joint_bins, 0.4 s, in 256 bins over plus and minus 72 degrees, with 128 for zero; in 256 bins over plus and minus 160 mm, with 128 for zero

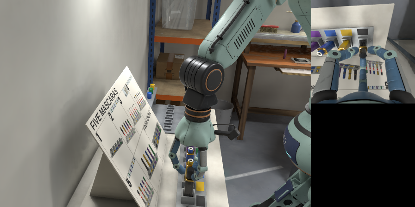R joints -39 36 93 -7 45 -15, 407 339 100, 0 0 -100, 52 85 0, 26, tips 0 -21 146, 18 10 147, -19 10 147. Torso joints 280. Base. Camera 430 977 559, 10 -91 -41, -99 -13 4

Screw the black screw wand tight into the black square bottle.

128 128 128 128 127 45 47 128 128 128 128 128 128 128 128 128 128 128 128 128
